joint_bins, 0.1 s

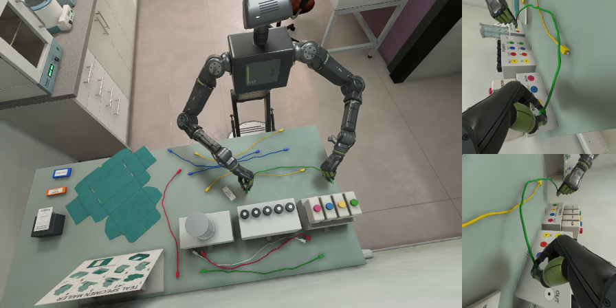R joints 33 40 -43 98 53 -42 -61, 564 -157 82, 69 -9 -72, 12 99 -1, 1, tips 16 35 124, 16 58 126, 6 45 63, -10 42 56, -22 42 51. L joints 35 54 -48 92 69 -32 -70, 579 279 75, 67 18 -72, -23 97 3, 0, tips 16 -36 124, 16 -58 126, 6 -45 63, -10 -43 56, -22 -41 51. Torso joints 461. Base. Camera 867 -200 1175, -42 -1 -91, 14 99 -7

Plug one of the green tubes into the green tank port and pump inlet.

134 123 123 113 145 132 107 0 128 128 128 128 127 128 128 128 128 128 129 128 128 128 128 130 121 133 109 158 117 85 0 127 134 132 127 123 131 128 128 127 128 128 128 128 128 128 128 128 128 128
